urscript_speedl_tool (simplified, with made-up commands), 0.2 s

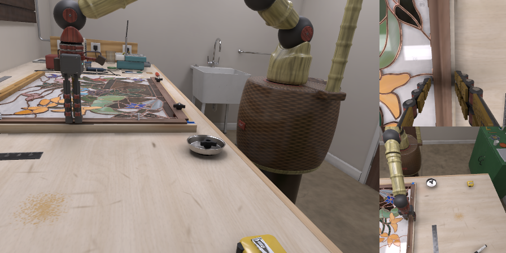R -331 254 790, 0 100 0, 25 0 -97, 50. Camera 1209, 3 32 95, 100 -9 0

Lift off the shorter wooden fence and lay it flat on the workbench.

speedl(in_tool([0.001, 0.004, 0.024, 0.00, 0.00, 0.00]), a=5)
rq_move(159)
